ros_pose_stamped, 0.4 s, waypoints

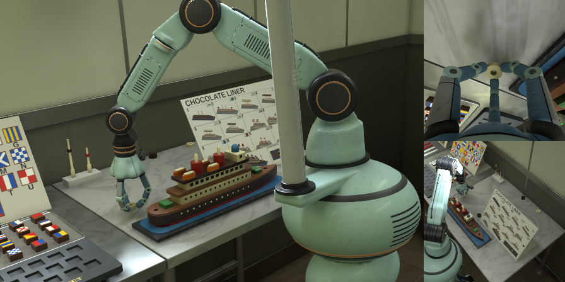R 381 374 854, 0 1 -100, -100 -1 0, 27, tips 0 -23 145, 18 10 144, -17 10 144. Base. Camera -777 988 1430, 75 -59 -30, -63 -77 -6
pose: {position: {x: 0.3814, y: 0.3738, z: 0.8541}, orientation: {x: -0.710, y: 0.705, z: 0.003, w: 0.005}}
gripper: {position: 0.0265}
thumb: {thumb_x: 0.0000, thumb_y: -0.0228, thumb_z: 0.1449}
index: {index_x: 0.0182, index_y: 0.0103, index_z: 0.1443}
middle: {middle_x: -0.0173, middle_y: 0.0101, middle_z: 0.1443}
base: {forward: 0.0000, left: 0.0000, turn_left: 0.000}

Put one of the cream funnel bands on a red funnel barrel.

pose: {position: {x: 0.3343, y: 0.3222, z: 0.9944}, orientation: {x: -0.710, y: 0.704, z: 0.004, w: 0.004}}
gripper: {position: 0.0122}
thumb: {thumb_x: 0.0000, thumb_y: -0.0171, thumb_z: 0.1429}
index: {index_x: 0.0101, index_y: 0.0055, index_z: 0.1412}
middle: {middle_x: -0.0097, middle_y: 0.0053, middle_z: 0.1410}
base: {forward: 0.0000, left: -0.0003, turn_left: 0.000}
